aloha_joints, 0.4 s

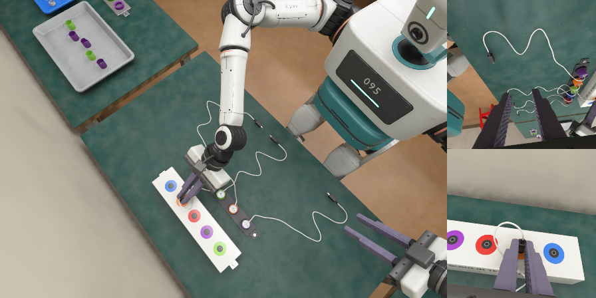R joints 112 15 -124 80 -110 45 -104, 696 -66 854, 70 8 -71, 11 -99 0, 11. L joints 138 89 -123 115 -46 77 -57, 362 254 937, 8 -70 -71, 99 11 0, 36. Torso joints 216. Base. Camera 639 80 1562, -17 -28 -95, -83 55 -1
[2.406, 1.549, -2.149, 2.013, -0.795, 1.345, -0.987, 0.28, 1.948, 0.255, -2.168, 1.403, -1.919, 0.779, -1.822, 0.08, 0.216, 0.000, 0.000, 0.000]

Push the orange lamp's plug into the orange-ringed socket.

[2.404, 1.543, -2.150, 2.007, -0.792, 1.344, -0.989, 0.28, 1.931, 0.242, -2.170, 1.377, -1.892, 0.781, -1.851, 0.00, 0.215, 0.000, 0.000, 0.000]
